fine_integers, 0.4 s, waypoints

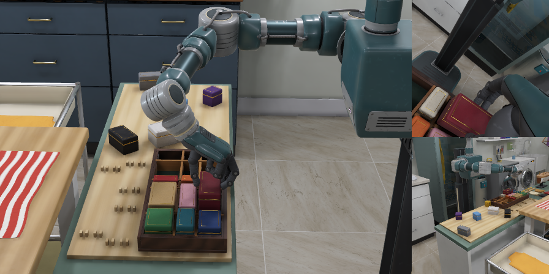R 413 143 902, 2 3 -100, -100 0 -2, 42, tips 15 15 125, 24 72 125, 7 72 125, -10 43 56, -22 42 51. Base. Camera 411 1326 1647, 1 -88 -47, -100 -2 1
41278,14295,90168,-21950,22003,70,4212,1479,1482,12451,2402,7189,12533,653,7199,12508,-998,4340,5559,-2172,4177,5081,0,0,0

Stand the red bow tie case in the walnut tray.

41242,14250,88130,-21955,21996,81,2767,1587,3118,12241,2298,6341,12353,621,6522,12322,-1012,4370,5538,-2118,4132,5169,3,1,-3
